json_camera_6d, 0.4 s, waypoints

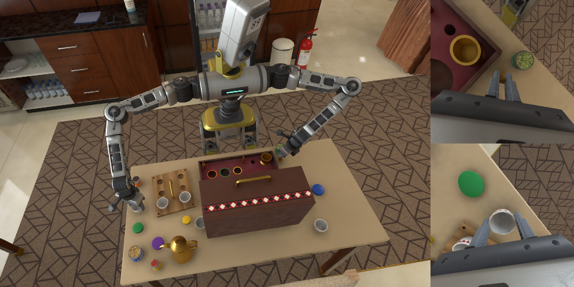R -367 294 1161, 5 64 77, -93 -25 26, 52. L 347 53 1285, -17 40 90, 78 -51 38, 12. Base. Camera 1105, -5 -64 -77
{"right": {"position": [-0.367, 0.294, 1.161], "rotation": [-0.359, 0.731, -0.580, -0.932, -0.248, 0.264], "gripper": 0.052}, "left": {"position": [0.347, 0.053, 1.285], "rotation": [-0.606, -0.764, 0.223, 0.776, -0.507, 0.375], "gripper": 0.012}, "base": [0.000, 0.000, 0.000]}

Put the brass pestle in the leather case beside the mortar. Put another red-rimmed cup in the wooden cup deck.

{"right": {"position": [-0.334, 0.255, 1.156], "rotation": [-0.353, 0.733, -0.582, -0.934, -0.244, 0.261], "gripper": 0.042}, "left": {"position": [0.321, 0.016, 1.235], "rotation": [-0.612, -0.759, 0.221, 0.771, -0.512, 0.378], "gripper": 0.000}, "base": [0.000, 0.000, 0.000]}
